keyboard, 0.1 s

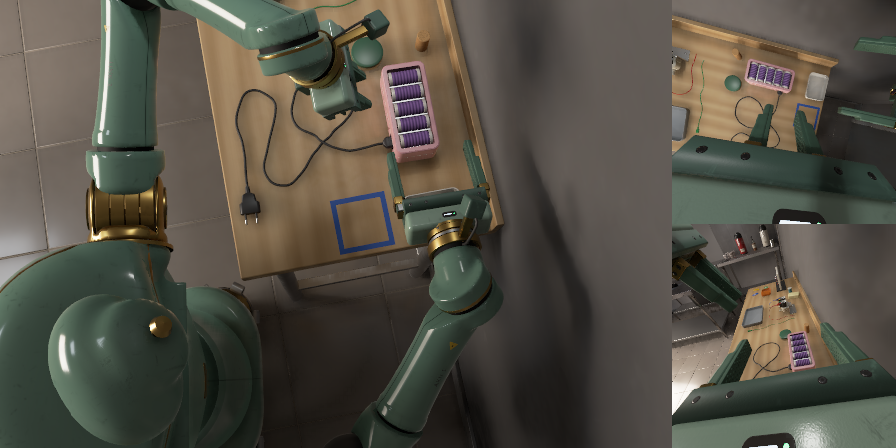R 130 1033 300, -16 30 94, 99 0 17, 97. L 31 1003 386, 41 91 8, 18 0 -98, 30. Camera 2154, 0 98 19, 100 0 0

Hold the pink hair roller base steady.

R> f8 L> f8
